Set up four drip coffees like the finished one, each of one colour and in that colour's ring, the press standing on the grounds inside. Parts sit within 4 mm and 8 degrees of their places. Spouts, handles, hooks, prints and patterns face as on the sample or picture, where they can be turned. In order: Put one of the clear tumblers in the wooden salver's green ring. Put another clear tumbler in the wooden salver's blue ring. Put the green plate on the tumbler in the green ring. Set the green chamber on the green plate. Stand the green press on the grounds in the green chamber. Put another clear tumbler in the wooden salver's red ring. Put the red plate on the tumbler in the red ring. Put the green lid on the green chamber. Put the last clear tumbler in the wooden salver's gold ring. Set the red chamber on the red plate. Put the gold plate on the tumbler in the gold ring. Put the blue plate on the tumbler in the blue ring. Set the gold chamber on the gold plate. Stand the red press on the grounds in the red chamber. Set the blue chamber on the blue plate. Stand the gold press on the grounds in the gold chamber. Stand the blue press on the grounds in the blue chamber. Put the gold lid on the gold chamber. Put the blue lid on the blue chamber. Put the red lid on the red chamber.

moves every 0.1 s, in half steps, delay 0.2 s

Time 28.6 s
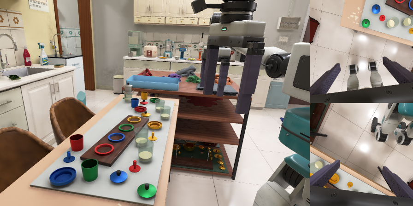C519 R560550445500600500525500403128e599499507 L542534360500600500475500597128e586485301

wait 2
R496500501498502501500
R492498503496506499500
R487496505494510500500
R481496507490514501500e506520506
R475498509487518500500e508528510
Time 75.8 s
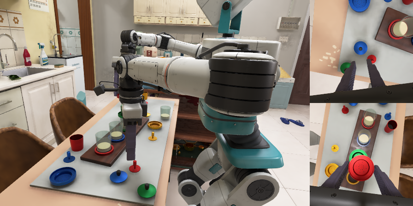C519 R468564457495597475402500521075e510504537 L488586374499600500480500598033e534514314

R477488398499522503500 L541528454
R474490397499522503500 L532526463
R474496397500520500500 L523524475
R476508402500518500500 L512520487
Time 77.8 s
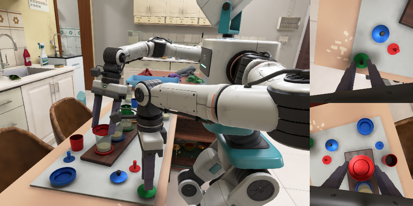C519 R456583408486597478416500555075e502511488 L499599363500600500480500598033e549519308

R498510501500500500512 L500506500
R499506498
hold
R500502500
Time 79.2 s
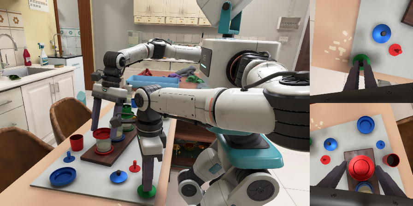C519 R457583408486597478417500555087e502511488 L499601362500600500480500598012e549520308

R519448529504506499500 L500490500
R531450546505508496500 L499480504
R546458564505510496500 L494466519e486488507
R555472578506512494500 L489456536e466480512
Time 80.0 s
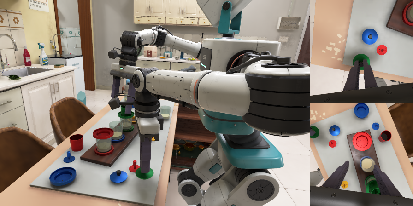C519 R473568432487598486426500567074e504497513 L495589374500600500480500598012e537514313

R563502588507518491500e526476567 L472460597
R562500586507518491500e528484569 L473464598
R560500587507518489500 L471464599
R561500589507518489500 L470464597
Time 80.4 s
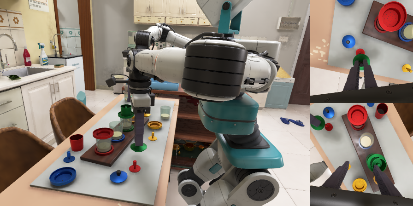C519 R486568451491599493435500576074e510492528 L489580395500600499480501598012e518508327

R563502588507516491500 L470464597e444468583
R562502586507516491500 L470464597
R560502587507518489500 L470464597
R561504589507516489500 L472464597
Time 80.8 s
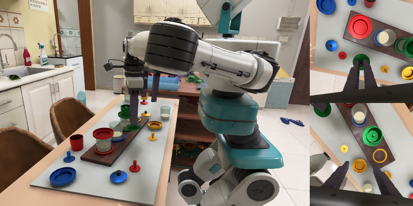C519 R499568470496600498445500584074e518492544 L483572417500600499480501598012e505502346

R560512587505514490500e557512567 L472466597
R559522583506514492500e558518564 L470468597
R550536571504514492500e552526552 L472474595
R539548558504512492500 L473484588
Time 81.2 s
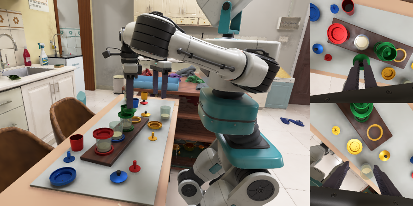C519 R512570489503600501455500590074e531495560 L476565438501600499480501598012e498498367

R529556541504508494500 L478498571
R517558526502506495500 L484510552
R508546512501504497500 L490518531
R504528505502502499500 L495518515
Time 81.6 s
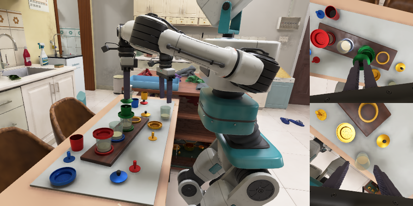C519 R519582498507600503462500592074e537502567 L472564454501600499480501598012e496498383

R502512499 L497512503
hold
hold
hold
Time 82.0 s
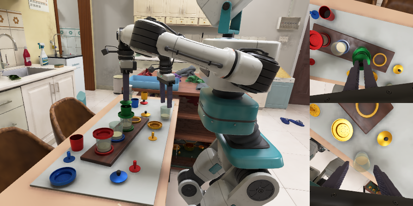C519 R519586499508600504463500593074e536504567 L471566456500600500480500598012e496500385

R498512501 L503506501
R499524503 L503514501
R499530503 L503518501
R498530501 L502518499
R500526500 L500514500
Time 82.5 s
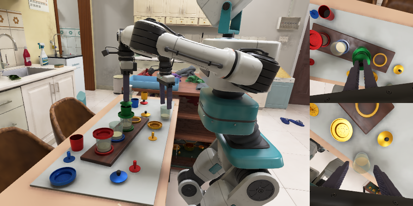C519 R519589499508600504463500593074e536506567 L471568456500600500480500598012e496501385

R500518500500502500480 L500510500500500500513
R500510500
R500504500 L500502500
R500502500
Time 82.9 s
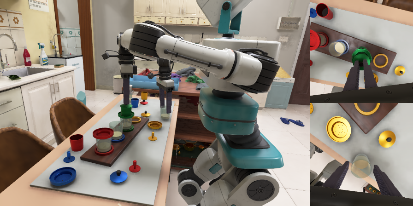C519 R519594499508600504464500593074e535508566 L471571456500600500480500598012e495502385

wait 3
R500500500500500500496
hold
hold
R500494500 L500490500
R500488500 L499480498
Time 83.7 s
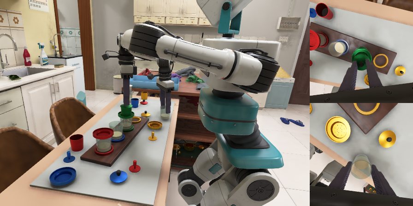C519 R519594499508600503464500593058e535508566 L471571456500600500480500598025e495502385

R495478498 L494472496
R487470494e495480493 L487472488500500500539
R473468488e487476486 L471486472
R459470480 L453504457499500503500
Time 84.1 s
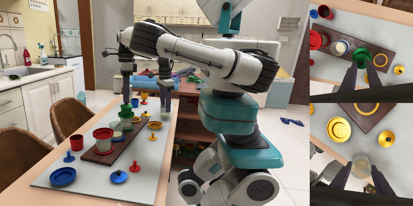C519 R518591499508600503464500593058e535506566 L471567455500600500480500598025e496500384

R444474473 L438520445
R434478468 L430528438499500504500
R429482466 L425532431500500506500
R426486464 L425532431499500504500
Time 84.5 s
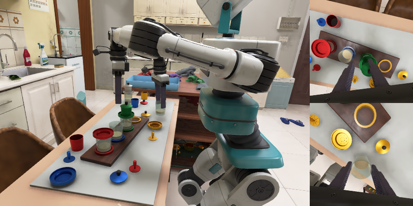C519 R508585494508600504464500593058e527502559 L460568445499600499480500598063e495502378

R426490464 L425534431498500505500
R427494466e462494452 L426538433498500505500
R432498469e468494456 L428540434500500506500
R437500471 L431544437
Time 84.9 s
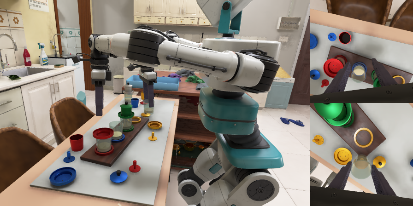C519 R493582486509600504464500593058e518501549 L443575430495600499480501598064e495508373

R450508477 L444548450499500504500
R465514485 L460548465
R480514492 L478536480497500503500
R490510497 L491524493
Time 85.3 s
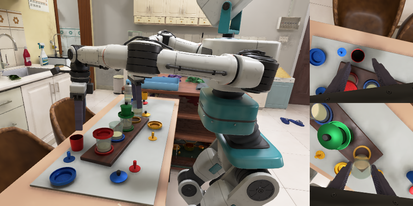C519 R480583481509600504464500593058e512502541 L430586418493600499480500598064e494514373

R497506499 L497512499
hold
hold
hold
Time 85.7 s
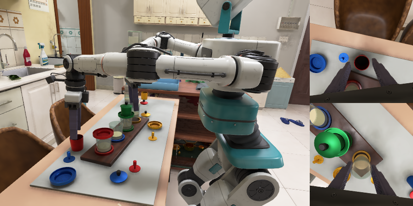C519 R478585480508600503464500593058e512503540 L428590416492600498480501598064e494516373

R502506499 L501510502
R502514499 L501522502
R502518499 L501530502
R500518500 L500530500
R500514500 L500524500
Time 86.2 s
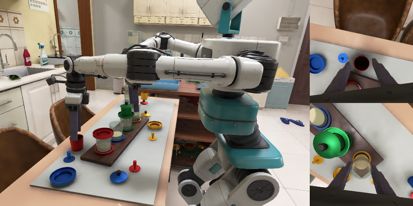C519 R478587480508600503464500593058e511505540 L428593416492600498480501598064e494518374

R500512500500500500512 L500516500501500502480
L500510500
L500506500
hold
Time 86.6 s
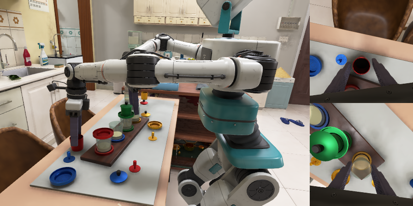C519 R478590480508600504464500593060e511506540 L428598416491600498480500598064e494520374

hold
R500500500
hold
L500498500500500500495
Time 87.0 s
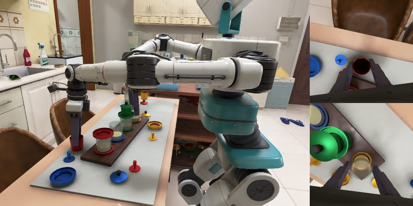C519 R478590480508600503464500593070e511506540 L428598416491600498480500598048e494520374

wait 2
L500500500
hold
R500498500
R500490500 L500492500
R500482500 L500480500
R500470500 L500462500502498499500
R502462499 L502446499502496499500
R509460497500502500500 L508428497499492498500
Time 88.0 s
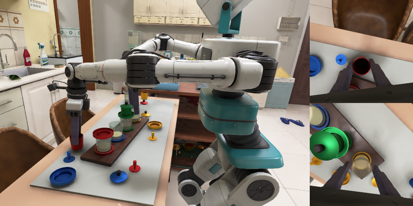C519 R478588480508600503464500593070e512504540 L428595416491600498480500598048e494518373

R521464493498504501521 L514418497499492498500e506450492
R540478486499508503500 L524418496500492500500
R559492480499512504500 L537428489500490500500
R574510474499516504500e510486509 L550446485500490500500
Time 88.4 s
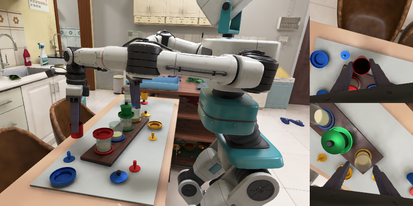C519 R482580479507600502466500594070e514500542 L430579416491600498475500597048e495508370

R579526472498520505500e506490504 L562462483499492498500
R570544476498520505500 L574478481499492498500
R557558480498518505500 L577490479499492498500
R538564487499514503500 L569504480499492498500
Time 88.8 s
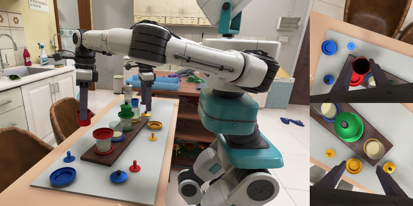C519 R497583473503600501478500598091e515499543 L442569413491600497468500595048e500502358

R521558493499510503500 L554514485501494497500
R509544497 L531520491
R504526499500504500500 L513518495
R500512500 L504510499
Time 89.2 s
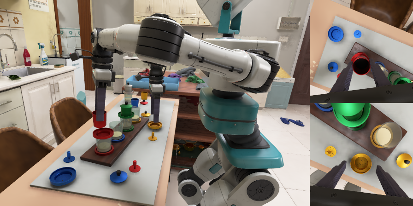C519 R505596471500600500487500599091e512504541 L455570409491600497464500593048e503502349

R498504501
hold
hold
R498512501 L501512502
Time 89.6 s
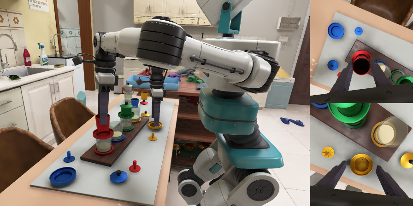C519 R505598471500600500489500599091e512505541 L456572409492600497464500593048e503502348

R499524503 L501522502
R501528502 L500528500
R500522500500500500480 L500526500
R499514498 L500522500
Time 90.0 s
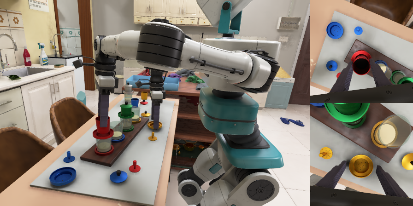C519 R504603471500600500489500599091e511508540 L456576409492600497464500593048e503504348

L500516500500500500513
R500502500
L500502500
hold
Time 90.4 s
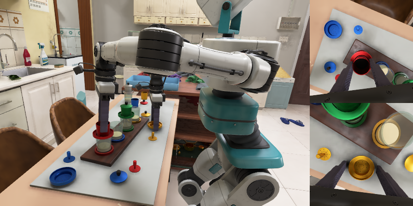C519 R504604471500600500489500599075e511509540 L456579409492600497464500593048e503506348

hold
R501500502500500500494
hold
R500500500
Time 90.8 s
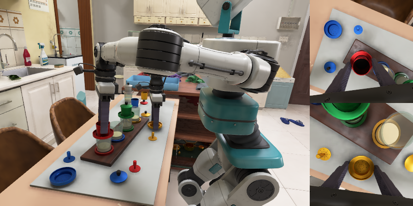C519 R505604471500600500489500599075e511509540 L456579409492600497464500593061e503506348

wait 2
R500494500 L500490500
R500486500 L500478500
R500474500500498500500 L499466498
R498462501500496500500e508472504 L498460494
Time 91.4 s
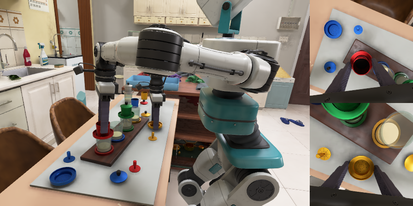C519 R505604471500600500489500599075e511508540 L456578409492600497464500593061e503505348

R496446501500492500500 L490464482
R492436503500490500500 L480476467499498498529
R483432506500488500500 L466492446501498497500
R473434507500488500500 L454504429501500497500e510504480
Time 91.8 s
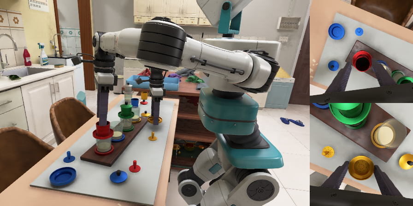C519 R504594471500600500484500599075e513501542 L455570406492600497463500593061e504502347

R465444510500488500500 L448518419501500496500
R458456515500488500500 L447528415501500496500
R447470518500488500500 L450542418501500496500
R439480519500488500500 L453552427501500497500
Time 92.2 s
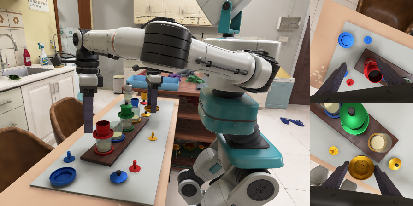C519 R498581473500600500475500597075e516497545 L445572390496600498463500593090e506505343

R437490520500488500500 L463566443501500497500
R440498521500490500500 L472576457501500497500
R451508517501492502500 L482576472
R464516513 L490568484500500500500
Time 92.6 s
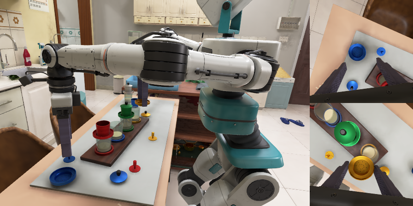C519 R485577477501600499467501594075e516499545 L436584376499600500463500593090e504513344

R481516507501498502500 L496550495500500500500
R492514503500498500500 L497530499
R498508501 L500514500
hold
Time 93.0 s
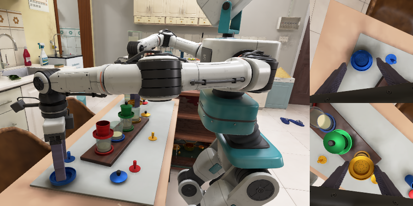C519 R478580480500600500464500593075e515501544 L434598373500600500463500593090e503519345

L500500500500500500500
hold
hold
R500508500 L501512502
R500516500 L499524503
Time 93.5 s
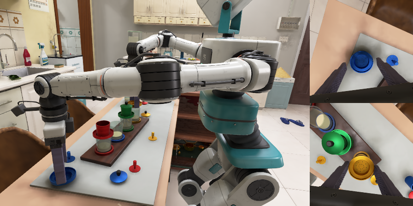C519 R478580480500600500463500593075e515501544 L434599373500600500463500593090e503519345

R500522500 L498528501
R500522500 L500522500500500500480
R502516499e499498496 L502514499
R502512499501500502512e499496496
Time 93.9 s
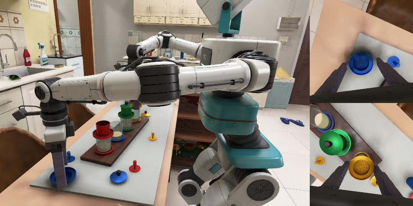C519 R478584480500600500463500593075e514503544 L434603373500600500463500593090e503521346

R500506500 L499502498
hold
hold
L501500502500500500494
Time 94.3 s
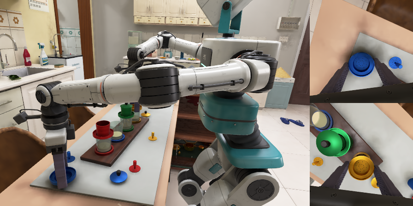C519 R478586479499600500463500593081e514502544 L434604373500600500463500593075e503522346

hold
hold
hold
R500490500 L499492498
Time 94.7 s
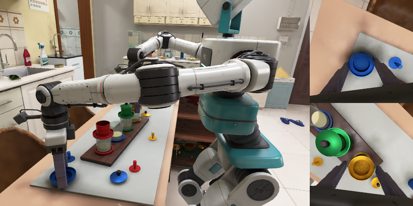C519 R478586480500600500463500593087e514502544 L434604373500600500463500593075e503522346

R501480502 L499482498
R500470506 L500466500
R500464513499500498478 L501450502
R502468531 L501432502
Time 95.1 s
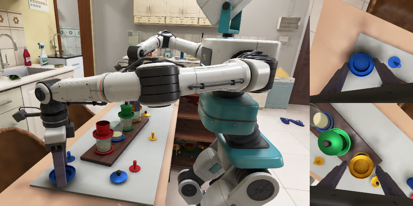C519 R478582480500600500463500593087e515501544 L434601373500600500463500593075e503520345

R504476554 L502420506
R506488576 L507418514e503454501
R507496593 L512424523e501458504
R508502601 L519432536
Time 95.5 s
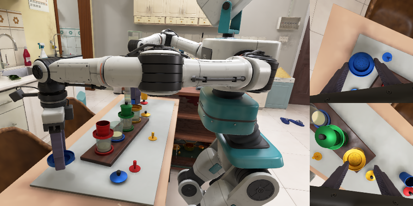C519 R479577491500600499463501593065e521500553 L435584374500600500463500593075e504512344

R508506603 L523442549
R509510605e560514551 L529452560
R507510606e560512545 L535460570
R507510604 L540468577
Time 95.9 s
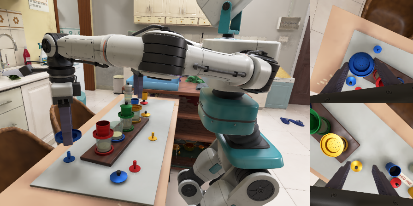C519 R481578513500600499463501593065e535504565 L440571384499600500463500593075e504506345

R507510604 L542478583
R507510606503500501500 L542484585
R507510604 L544490584
R507510604 L545494586
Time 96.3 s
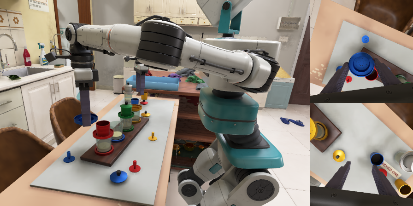C519 R482580536500600499463501593065e547508574 L448566402499600500463500593075e503502350

R507510604 L542498585
R508512603 L539508582e489490540
R508512603 L537520574
R508514601e521502505 L532532561
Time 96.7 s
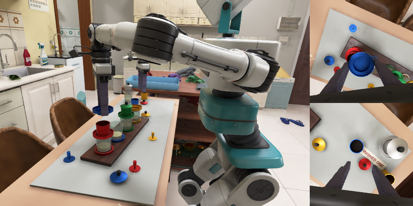C519 R483582559500600499463500593065e557512577 L458566420500600500463500593075e500500358

R506518597e512504504 L525544546
R503520582e507504502 L515548531
R505524564502500499500e498504501 L508548518
R501522540 L505538507
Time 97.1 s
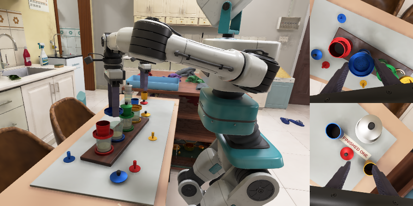C519 R485586580500600499463501593065e560513578 L463574431500600500463500593075e497503364

R502520518 L501524502
R500510506 L500510500
hold
L500500500
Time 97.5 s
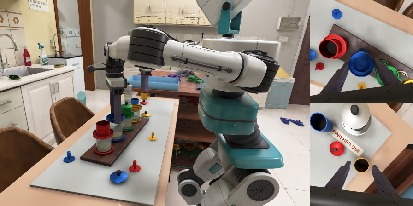C519 R485590585500600500463500593065e560514578 L464580432500600500463500593075e497505365

hold
R500502500 L500502500
R500510500 L501508502
R502520499 L501516502
R502528499 L500520500
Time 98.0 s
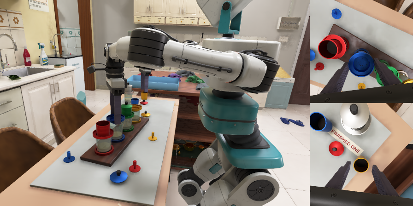C519 R485591585500600500463500593065e560514578 L464581432500600500463500593075e497506365

R500528500 L500522500
R500524500 L500518500
R499516498500500500480 L500512500500500500512
R500510500 L500506500
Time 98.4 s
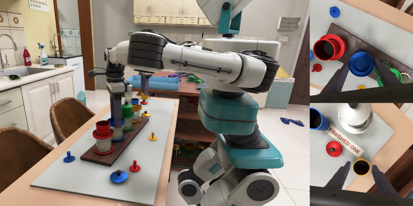C519 R485597585500600500463500593065e559515578 L464585432500600500463500593075e496508365

hold
hold
hold
hold
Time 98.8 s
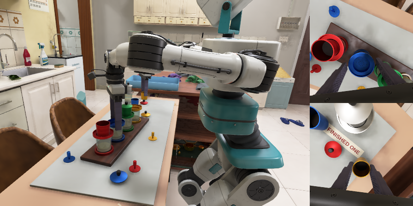C519 R485598585500600500463500593049e559516578 L464586432500600500463500593087e496508365

R500500500500500500494
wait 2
R499490498 L500496500
R499476496 L500488500
R500458487 L500480500
R499444473 L501474497500500500460
R496440446 L504470492500500500460
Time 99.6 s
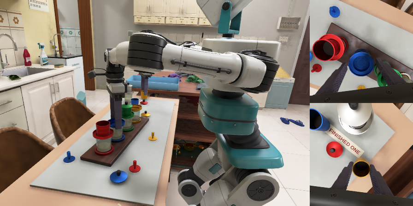C519 R485593584500600500463500593049e560515578 L464584432500600500463500593087e496507365

R494444424 L507472485500500500460
R493456407 L514480474500500500460
R492466397 L520484461500500500470
R491476391e473480490 L526490448
